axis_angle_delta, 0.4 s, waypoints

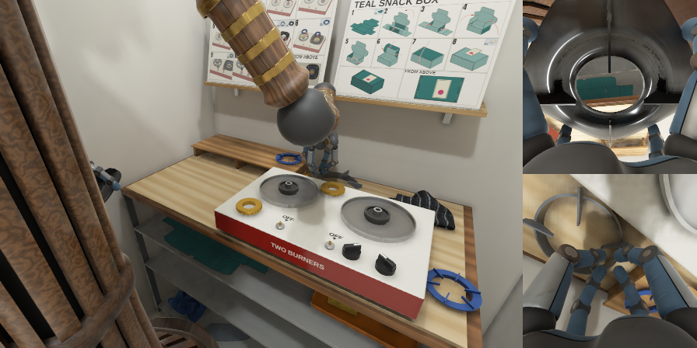R 554 -579 903, 9 -4 -100, 58 81 2, 24, tips 0 -22 179, 22 0 179, 0 22 179, -21 0 179. L 220 165 944, 14 -10 -98, -17 98 -12, 195, tips 0 126 167, 127 0 167, 0 -127 167, -127 0 167. Base. Camera -374 -473 1362, 88 11 -47, 12 -99 -1

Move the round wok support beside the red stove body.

right position: 0.1 -0.1 -0.8; rotation: -0.48 -0.85 -0.20 0.3; gripper: 2.4; thumb: 0.0 0.0 0.0; index: 0.0 0.0 0.0; middle: 0.0 0.0 0.0; ring: 0.0 0.0 0.0
left position: 0.0 0.0 0.1; thumb: -0.6 -4.1 1.1; index: -6.6 -0.1 1.3; middle: 0.0 6.5 1.3; ring: 6.3 -0.1 1.2
base: 0.0 0.0 0.0
